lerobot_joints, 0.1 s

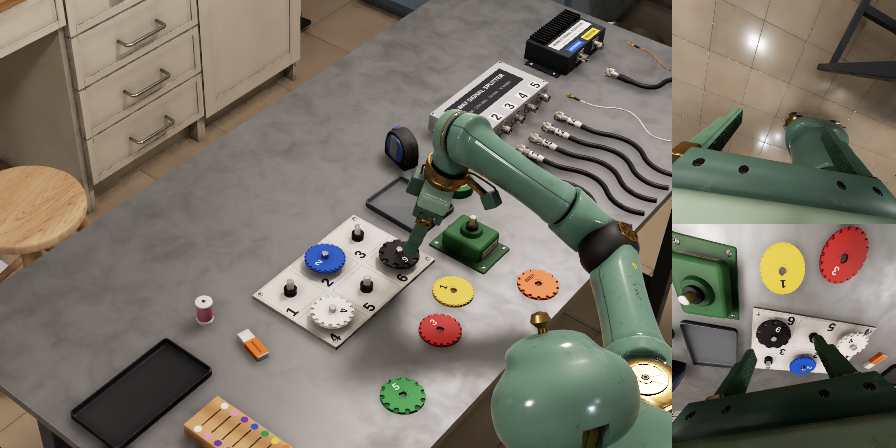R joints 105 66 -50 87 134 -135 -127, 608 -457 906, 26 7 -96, -26 96 0, 80. L joints 88 82 -56 137 136 -122 96, 421 332 782, 0 0 -100, 0 -100 0, 110. Torso joints 87. Camera 58 810 2121, 36 -66 -66, -87 -50 2
{"right_j1.pos": 105.2, "right_j2.pos": 66.4, "right_j3.pos": -49.9, "right_j4.pos": 87.0, "right_j5.pos": 133.7, "right_j6.pos": -135.2, "right_j7.pos": -127.5, "right_grip.pos": 72, "left_j1.pos": 88.2, "left_j2.pos": 82.1, "left_j3.pos": -56.1, "left_j4.pos": 137.3, "left_j5.pos": 135.9, "left_j6.pos": -121.7, "left_j7.pos": 96.4, "left_grip.pos": 100, "t1.pos": 86.9}

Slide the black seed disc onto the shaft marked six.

{"done": true}
